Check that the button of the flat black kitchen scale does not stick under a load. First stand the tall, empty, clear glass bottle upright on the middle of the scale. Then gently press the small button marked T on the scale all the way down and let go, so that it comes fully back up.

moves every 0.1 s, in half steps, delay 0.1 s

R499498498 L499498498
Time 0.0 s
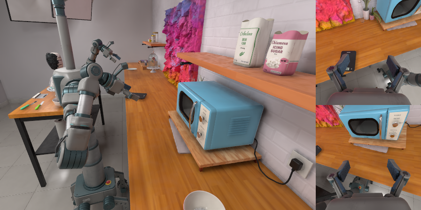C523 R470564434566556549548518414096e421601368 L411550613578562493485507401096e328583634

B500500497
B501499489
B502498479
L498496497 B502497468
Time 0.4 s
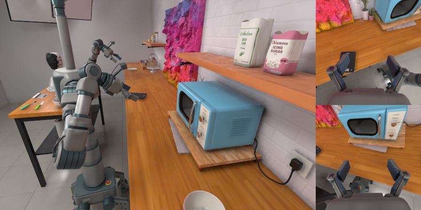C523 R469564432568556548546518413096e420601367 L414550612578562491483507402096e330583635

L499496496 B503496458
B504496449
B505495441
B505494433
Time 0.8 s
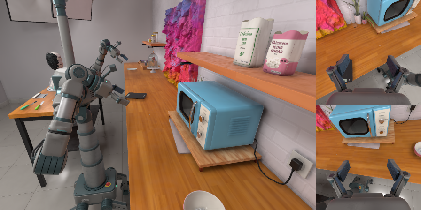C523 R462564418573556538534518408096e406601361 L430550604576562480470507405096e348583637

B505494428
B505494424
B505493421
B506493419
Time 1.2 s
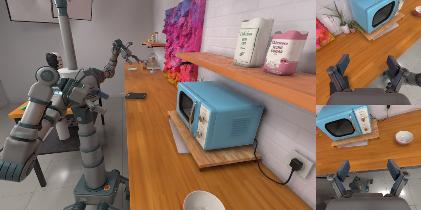C523 R445564398580556521513518403096e379601355 L455550586570562464450507414096e381583637

B506493420
B506493422
R497498500 B505493425
B505494430
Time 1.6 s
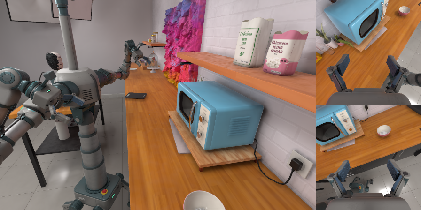C523 R423564381583556502490518402096e348601354 L477550561559562449431507428096e417583628

B504495436
B504495443
B504496452
B503497461
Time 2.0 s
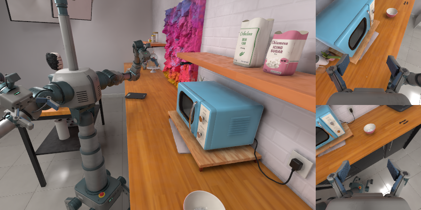C523 R402564371582556487472518406096e323601360 L489550538549562439419507442096e444583614

B502498471
R498496504 B501498482
hold
hold
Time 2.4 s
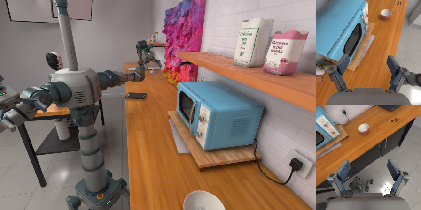C523 R394564368580556480465518408096e312601364 L493550528544562435415507448096e456583606

hold
hold
hold
hold
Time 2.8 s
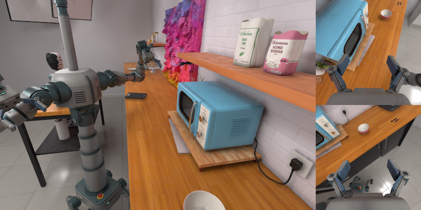C523 R394564369580556480465518408096e312601364 L493550529544562435415507448096e456583606

hold
L511504511498498501462
L527514522496494501500
L536526536493488501500
L538534552491484502500
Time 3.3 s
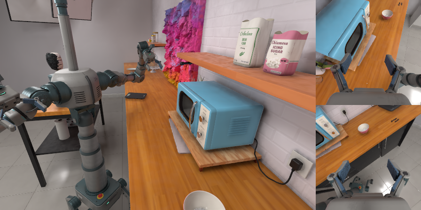C523 R394564369580556480465518408096e312601364 L496552531545561435416506446080e455585606

L542542566490480503500
L547546575488476504500
L550550580490474503500e458558498
L550550583491474502500
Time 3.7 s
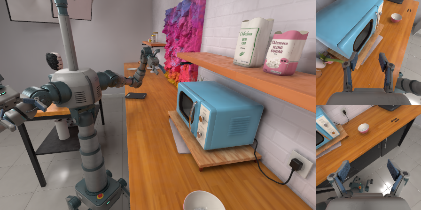C523 R394564369580556480465518408096e312601364 L506561544553557437424499435058e449599606

L547548585493472501500
L545546587493472501500
L545544587494472499500
L546542588496472501500
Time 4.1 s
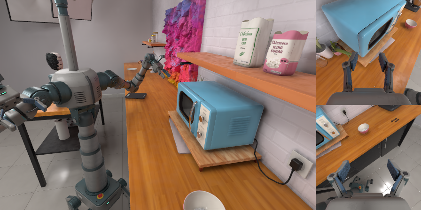C523 R394564369580556480465518408096e312601364 L517572562564554445438493422058e440609605

L545542589498470501500
L546540591500470500500
L549536591501470502500e487500503
L551532590502468503500
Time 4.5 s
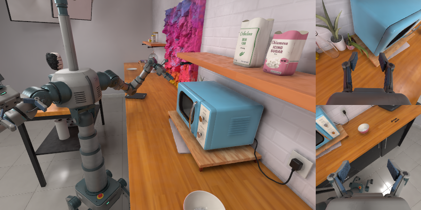C523 R394564369580556480465518408096e312601364 L527582582573554458456490411058e436614603

L553528590505468503500
L558524589505468503500
L562520589507466505500
L564514585509466505500
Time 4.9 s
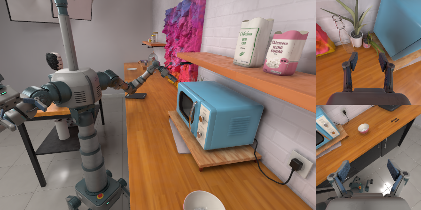C523 R394564369580556480465518408096e312601364 L539590601579557476477491403058e437611604

L561508574511470507500
L558502564511472507500
L551496552508476507500
L542494541507482505500
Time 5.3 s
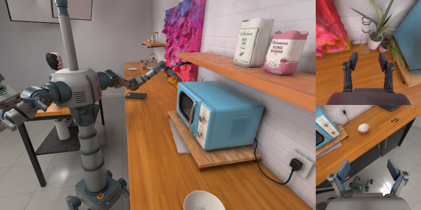C523 R394564369580556480465518408096e312601364 L552593618578563496499496400058e444603606

L531492526505486503500
L521490517504490502500
L511490507
hold
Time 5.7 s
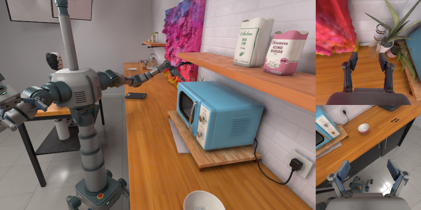C523 R394564369580556480465518408096e312601364 L560594624575566506509499400058e450595607

hold
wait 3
L496492498
L493490498
hold
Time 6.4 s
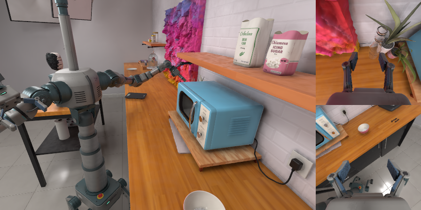C523 R394564369580556480465518408096e312601364 L561593624575565507510500400058e450595606

hold
hold
L507496489
L518498478
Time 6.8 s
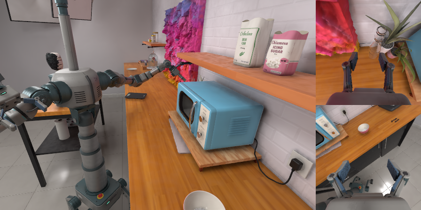C523 R394564369580556480465518408096e312601364 L560592624575565507510500400058e450595607

L531502471
L541506468
L549510474
L550512483500500500500
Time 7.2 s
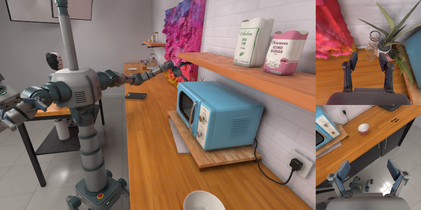C523 R394564369580556480465518408096e312601364 L567594619575565507510500400058e454591606

L548512493
L543512497
L534510501
L528506503
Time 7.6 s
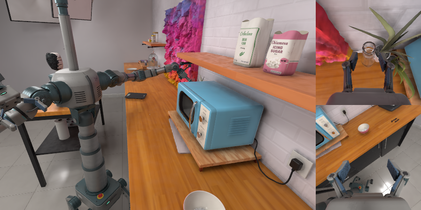C523 R394564369580556480465518408096e312601364 L578597617575566507510500400058e460581604

L520504502
L511500501
L503498500
hold
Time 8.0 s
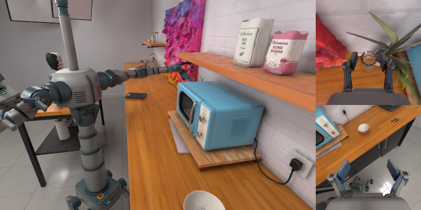C523 R394564369580556480465518408096e312601364 L584599617575565507510500400058e464574602

hold
hold
L497496500500500500460
L497496500500500500460
L496496498500500500460
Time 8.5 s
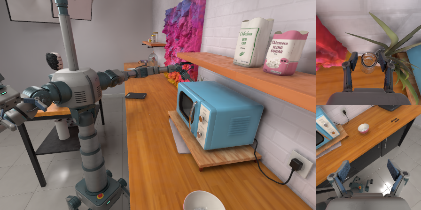C523 R394564369580556480465518408096e312601364 L584599617575565507510500400056e464573602

L496496498500500500460
L494496499500500500490
L496496501500500500490
L497496500500500500490
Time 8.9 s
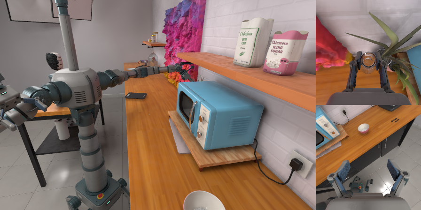C523 R394564369580556480465518408096e312601364 L584599617575565507510500400033e464573602

hold
hold
hold
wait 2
L491488505
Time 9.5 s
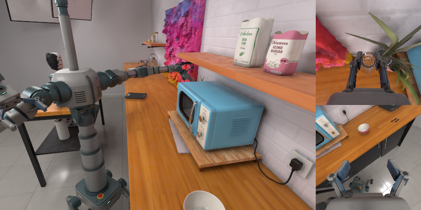C523 R394564369580556480465518408096e312601364 L584599617575565507510500400033e464573602

L483480511500498500500
L472474517502496499500
L458474521500494497500
L443480525499492498500
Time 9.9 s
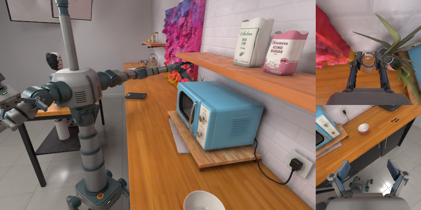C523 R394564369580557480465518408096e312601364 L580597620575566509512501401033e463577603

L430484527499490498500e460562514
L418488532499488498500
L407490537499486498500
L400492538500484500500
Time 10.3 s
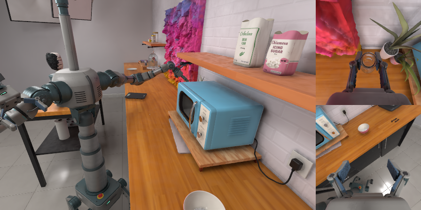C523 R394564369580556480465518408096e312601364 L565595627574565515520500402033e454591606

L396494539500482500500
L396496539500482500500
L396496536500482500500
L396496536500482500500
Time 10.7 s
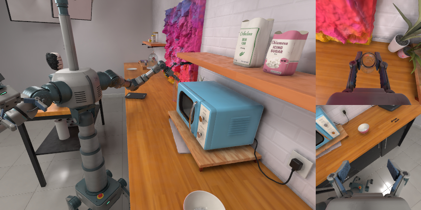C523 R394564369580556480465518408096e312601364 L543596636572565525532500405033e442604606

L396494536499482498500
L394494537500482500500
L396494536500482500500
L396492536500482500500
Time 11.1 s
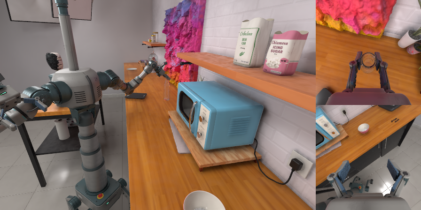C523 R394564369580556480465518408096e312601364 L521596644568565534544500410033e430613605

L395492534498482501500
L395492534500482500500
L396490536500482500500
L396488536500482500500
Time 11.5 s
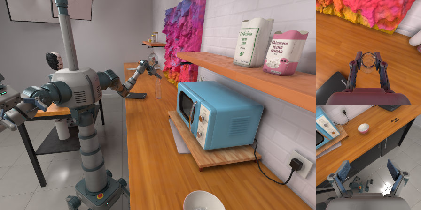C523 R394564369580556480465518408096e312601364 L499595652563565542556500417033e419619604

L395488534500482500500e445508495
L395488534500480500500e426496500
L398484532500480500500e429492500
L402482531502482499500
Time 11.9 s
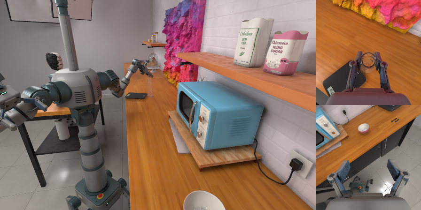C523 R394564369580556480465518408096e312601364 L477594660556566550567500426033e407620603

L411484529502484499500
L421486526501486502500
L429488523501486502500
L436490519500486500500
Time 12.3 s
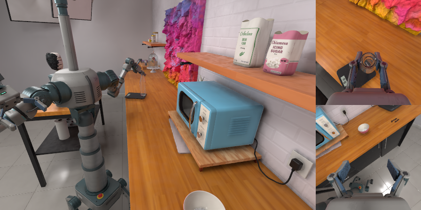C523 R394564369580556480465518408096e312601364 L459592666550565557575500434033e397619602

L444490516500488500500
L454492513500492500500
L465496510500494500500e491504495
L475500507500494500500
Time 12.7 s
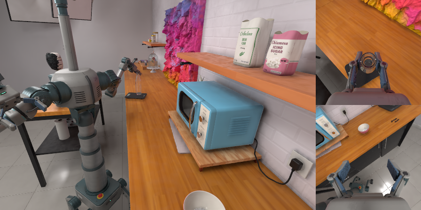C523 R394564369580556480465518408096e312601364 L447591670546566560580500440033e391619600

L484504502
hold
hold
L500494497
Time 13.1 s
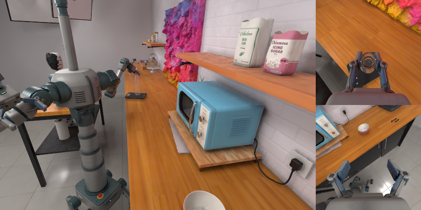C523 R394564369580556480465518408096e312601364 L444592671544566561581500441033e391620599

hold
hold
hold
L500496497
L502496496
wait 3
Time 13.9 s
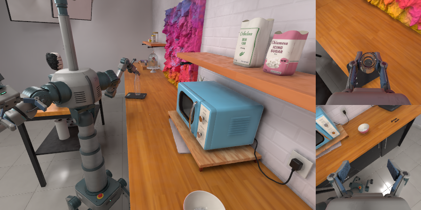C523 R394564369580556480465518408096e312601364 L445593671544566561581500441033e391620599

L500496497
L500500497
L499502498
L499502498
L500502497
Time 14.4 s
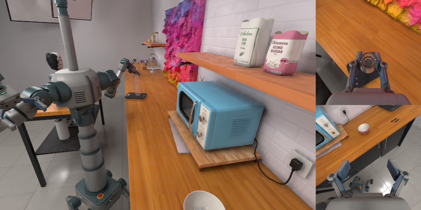C523 R394564369580556480465518408096e312601364 L445594671544566561581500441033e391620599

L500502497
L499500496
L498500497
L499500498
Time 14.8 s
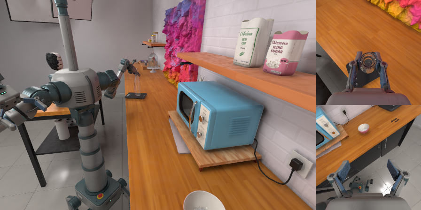C523 R394564369580556480465518408096e312601364 L445595671544566561581500441033e390621598

L500500497
L500500497
L500494497
hold
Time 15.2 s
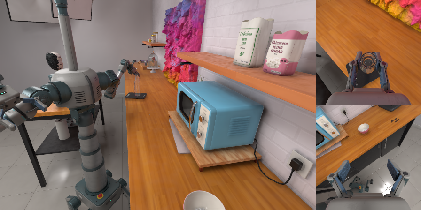C523 R394564369580556480465518408096e312601364 L445596671544566561581500441033e390622598

hold
L499496498
hold
hold
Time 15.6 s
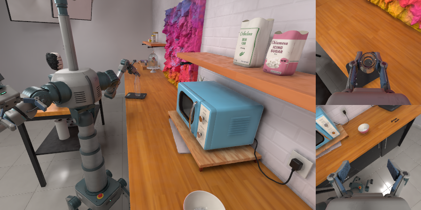C523 R394564369580556480465518408096e312601364 L445596671544566561581500441033e390622598

L500496497500500500519
hold
hold
hold
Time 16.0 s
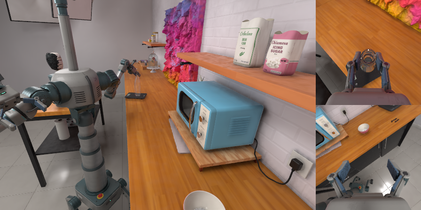C523 R394564369580556480465518408096e312601364 L445595671544566561581500441049e390622598

hold
hold
hold
hold
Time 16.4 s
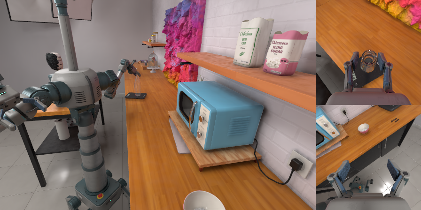C523 R394564369580556480465518408096e312601364 L445595671544566561581500441052e390622598

L500498500
L500500500
hold
hold
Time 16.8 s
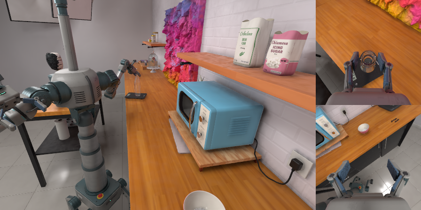C523 R394564369580556480465518408096e312601364 L445596671544566561581500441052e390622598

hold
hold
L493498491
L484498480
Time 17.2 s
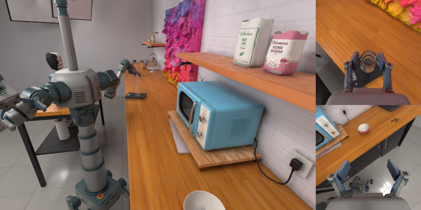C523 R394564369580556480465518408096e312601364 L445596671544566561581500441052e390622598

L473502465
L465506456e448510470
L453520450500498500500e437516455
L442534446498496501500e450530443
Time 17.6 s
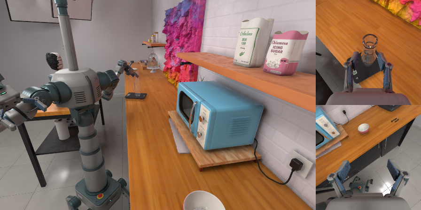C523 R394564369580556480465518408096e312601364 L438597663544565562581500442052e384624593

L437554453492490503500e445528434
L440574466489482506500e440520430
L445588482488478507500
L452594494488480507500
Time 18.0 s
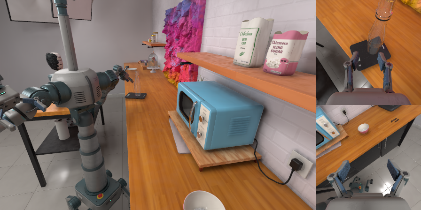C523 R393564369580556480465518408096e312601364 L425611654536569562587500450052e372629580

L464590503491484505500
L473586508492486503500
L483576511495490504500e510526464
L491566512497494502500e512522470
